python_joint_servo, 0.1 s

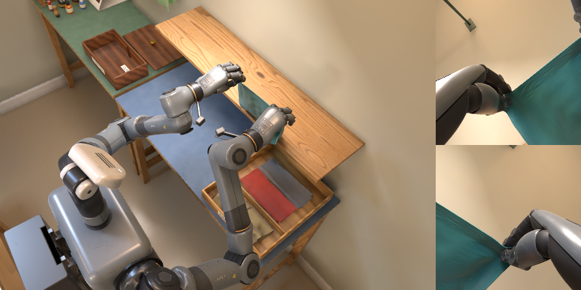R joints 53 17 -29 115 -14 -77 43, 627 -17 1409, 81 9 -58, 58 6 81, 0, tips 17 41 124, 24 51 125, 6 50 125, -13 47 121. L joints 37 40 -17 131 -2 -74 46, 603 179 1388, 81 0 -58, -58 0 -81, 0, tips 17 -61 118, 26 -70 124, 6 -70 124, -14 -66 121. Torso joints 759. Base. Camera 42 -456 2259, 36 44 -82, 82 -57 5
right.servo_j([0.930, 0.296, -0.512, 2.005, -0.238, -1.344, 0.756])
right.gripper.move(0.000)
right.move_thumb(0.017, 0.041, 0.124)
right.move_index(0.024, 0.051, 0.125)
right.move_middle(0.006, 0.050, 0.125)
right.move_ring(-0.013, 0.047, 0.121)
left.servo_j([0.643, 0.700, -0.292, 2.290, -0.027, -1.287, 0.797])
left.gripper.move(0.000)
left.move_thumb(0.017, -0.061, 0.118)
left.move_index(0.026, -0.070, 0.124)
left.move_middle(0.006, -0.070, 0.124)
left.move_ring(-0.014, -0.066, 0.121)
torso.move(0.759)
base.move(0.000, 0.000, 0.000)

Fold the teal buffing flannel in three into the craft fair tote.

right.servo_j([0.939, 0.308, -0.463, 2.058, -0.170, -1.417, 0.705])
right.move_thumb(0.022, 0.074, 0.107)
right.move_index(0.022, 0.030, 0.115)
right.move_middle(0.006, 0.039, 0.119)
left.servo_j([0.717, 0.682, -0.327, 2.310, -0.009, -1.398, 0.798])
left.move_thumb(0.021, -0.076, 0.109)
left.move_index(0.025, -0.053, 0.119)
left.move_middle(0.006, -0.063, 0.121)
